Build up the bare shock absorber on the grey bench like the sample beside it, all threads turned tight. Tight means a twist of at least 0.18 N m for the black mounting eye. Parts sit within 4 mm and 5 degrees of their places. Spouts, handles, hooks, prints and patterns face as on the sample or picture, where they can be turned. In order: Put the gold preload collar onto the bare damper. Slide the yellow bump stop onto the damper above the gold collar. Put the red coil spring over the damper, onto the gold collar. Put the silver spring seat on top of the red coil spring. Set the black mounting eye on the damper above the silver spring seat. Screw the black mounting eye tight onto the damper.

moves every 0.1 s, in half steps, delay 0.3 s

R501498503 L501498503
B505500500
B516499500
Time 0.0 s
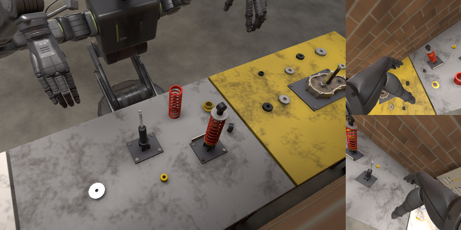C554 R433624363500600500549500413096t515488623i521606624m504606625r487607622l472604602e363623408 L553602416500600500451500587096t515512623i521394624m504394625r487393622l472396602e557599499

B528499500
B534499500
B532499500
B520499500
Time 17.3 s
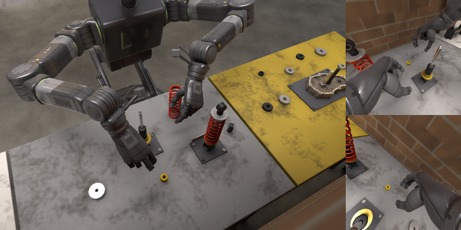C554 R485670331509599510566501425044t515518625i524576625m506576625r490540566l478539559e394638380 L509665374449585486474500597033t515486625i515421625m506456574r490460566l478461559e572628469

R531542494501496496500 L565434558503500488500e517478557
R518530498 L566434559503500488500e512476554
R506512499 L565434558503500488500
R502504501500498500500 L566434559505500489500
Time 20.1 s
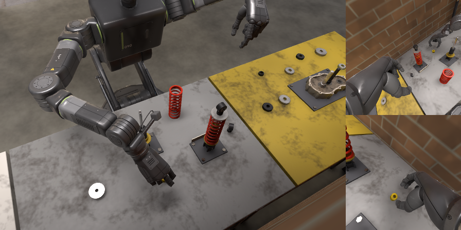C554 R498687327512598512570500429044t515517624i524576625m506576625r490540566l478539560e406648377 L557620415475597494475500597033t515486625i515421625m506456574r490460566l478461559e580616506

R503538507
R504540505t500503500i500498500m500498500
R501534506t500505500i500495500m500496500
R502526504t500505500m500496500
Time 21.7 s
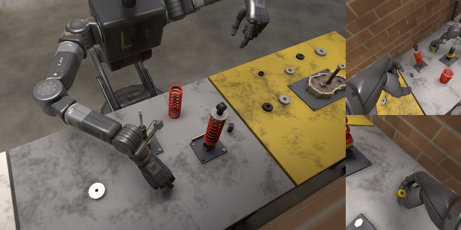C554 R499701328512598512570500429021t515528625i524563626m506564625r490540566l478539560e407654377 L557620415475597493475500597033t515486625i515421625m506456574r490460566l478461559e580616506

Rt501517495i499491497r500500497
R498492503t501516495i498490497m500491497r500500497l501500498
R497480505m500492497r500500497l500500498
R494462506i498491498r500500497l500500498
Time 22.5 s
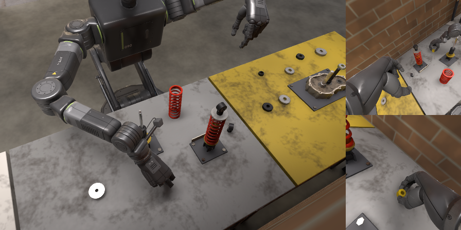C554 R499697329512598512570500429018t516531624i523563625m506564625r491540560l479539554e406652377 L557620415475597494475500597033t515486625i515421625m506456574r490460566l478461559e580616506

R464400524r499501499l500501499
R459400528
R456404533
R452404535r500501499l500501499
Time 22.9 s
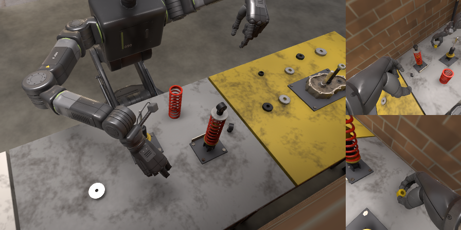C554 R494680331512598512570500428018t516531624i524563625m506564625r491541557l479540552e401644378 L557620415475597493475500597033t515486625i515421625m506456574r490460566l478461559e580616506

R452408540
R453412545
R454414551e467464517
R461422551e473466518
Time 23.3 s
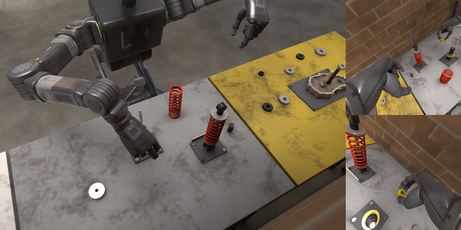C554 R486660338513598512570500428018t516531624i524563625m506564625r490542557l478541552e394636381 L557620415475597494475500597033t515486625i515421625m506456574r490460566l478461559e581616506

R472436549e480472515
R484456542
R492470533
R495484521
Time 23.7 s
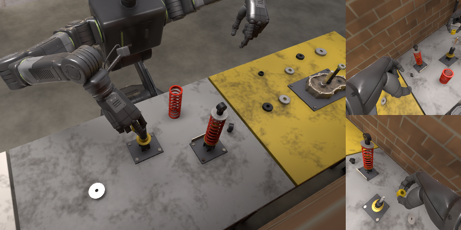C554 R477643347513598512570500428018t516531624i524563625m506564625r490542556l478542551e387629384 L557620415475597494475500597033t515486625i515421625m506456574r490460566l478461559e580616506

hold
hold
hold
R503498507t501525491i498487496m500488495r500501500
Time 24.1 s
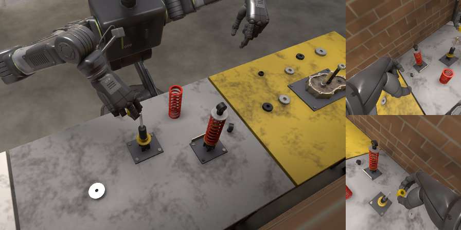C554 R474637354512598512570500429018t516531624i524563625m506564625r490542556l478542551e385627386 L557620415475597494475500597033t515486625i515421625m506456574r490460566l478461559e580616506

R507498512t502531487i497483494m500485493
R513500516499500502500t503532486m500484493
R515502520
R517504521
R515508520
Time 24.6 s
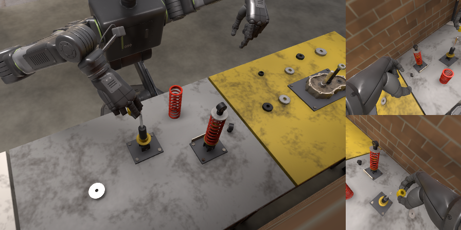C554 R475637355512598512570500429017t515531624i524562625m506564625r490543556l478542551e385626386 L557620415475597494475500597033t515486625i515421625m506456574r490460566l478461559e580616506

R512512515
R505514511
R501514506
R499516502
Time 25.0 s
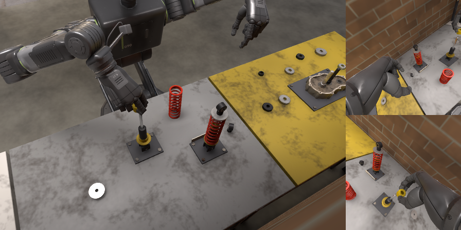C554 R478638359512599512570500429017t515531624i524563625m507564625r490543556l478542551e387626386 L557620415475597494475500597033t515486625i515421625m506456574r490460566l478461559e580616506

R499518502
R499518502
R499516502
R499512502
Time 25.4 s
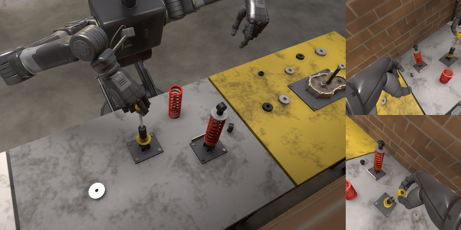C554 R479641360512599512570500428017t515532624i524563625m507564625r490543556l478542551e386627385 L557620415475597494475500597033t515486625i515421625m506456574r490460566l478461559e581616506

R498508503
R498506503
Rt505532486i497483493m498483492
hold
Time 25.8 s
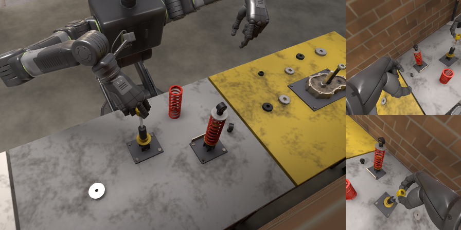C554 R480645360512599512570500429017t515532624i524563625m507564625r490543556l478542551e385629385 L557620415475597494475500597033t515486625i515421625m506456574r490460566l478461559e581616506

R497498501
hold
hold
R499504502
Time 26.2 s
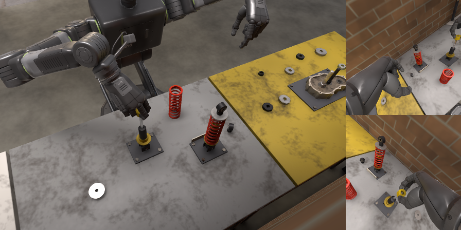C554 R480646360512599512570500429017t515532624i523563625m506564625r490543556l478542551e385629385 L557620415475597494475500597033t515486625i515421625m506456574r490460566l478461559e581616506

R499512502
R499528502
R499540502
R499550502
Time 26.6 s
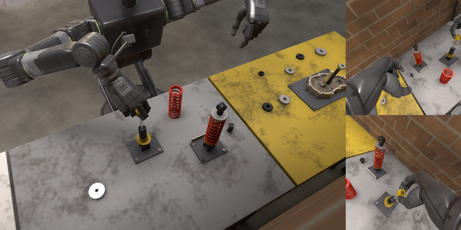C554 R479646360512599512570500429017t515532624i523563625m506564625r490543556l478542551e385630385 L557620415475597494475500597033t515486625i515421625m506456574r490460566l478461559e580616506

R499552502
R496552502e490514501
R496550502
R499540502
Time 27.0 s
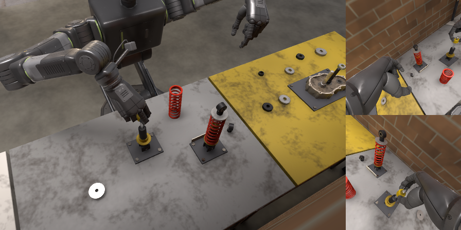C554 R480653360512599512570500429017t516531624i523563625m506563625r490543556l478542551e383633385 L557620415475597493475500597033t515486625i515421625m506456574r490460566l478461559e581616506

R499534502 L499498502
R499522502
R498512503
R498508503
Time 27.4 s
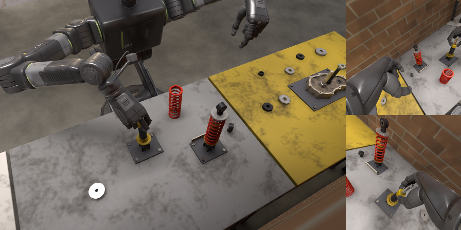C554 R479663360512599512570500429017t516532624i523563625m506564625r490543556l478542551e381636385 L557620415475597493475500597033t515486625i515421625m506456574r490460566l478461559e580615506

hold
hold
R499506502501500503500
R499504502t501525491i498487496m500488495
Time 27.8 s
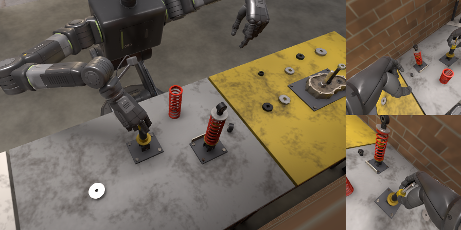C554 R479665360512599512570500428017t516531624i523563625m505563624r490543556l478542551e380637385 L557619415475597493475500597033t515486625i515421625m506456574r490460566l478461559e580615506

Rt500509498i499495499m500496499
R497502501t500499500i500501500m500501500
R496498499t500499500i500501500
R491492496t500499500i500502500m500502500
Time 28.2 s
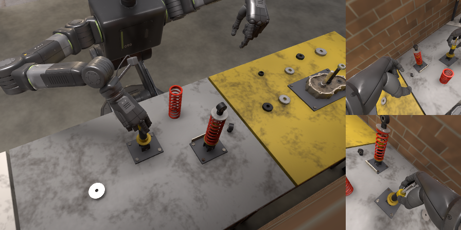C554 R479665360512599511570500428017t516531624i523563625m505563624r490543556l478542551e381637385 L558620415475597494475500597033t515486625i515421625m506456574r490460566l478461559e580615506

R483480489t500498500i500502500m500503500
R478466483t500494499i500505499m500506500r500499501l500499501
R478448486t499490500i499509500m500509501r500500503l500500503
R486438496t499497500i500504500m501502500r500499504l500499504
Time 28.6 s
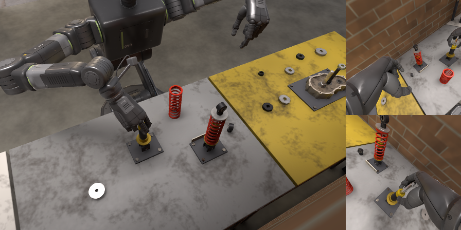C554 R479665359511599512570501428022t516529624i524566625m506565624r490543556l478542551e381637385 L558620415475597494475500597033t515486625i515421625m506456574r490460566l478461559e581615506

R504434515496500502500t499495500i500505500m501505500r500498507l501497504
R523438537495500504500t500491500i500508500m500509500l501498505
R543446562495500504500t500485500i500514500m500515500r500499505
R556454578497500505500t500485500i500514500m500514500r500500502e554452498
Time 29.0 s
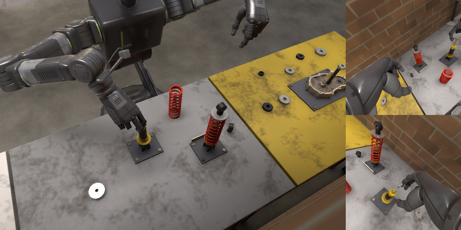C554 R475654357511599512570501428036t515522624i523573625m506572625r490542560l478541554e380635386 L557619415475597493475500597033t515486625i515421625m506456574r490460566l478461559e580615506

R565464587496500507500r500500501l500500501e565448500
R570474590494500506500e570448504
R570488590494500506500
R567498591494500506500
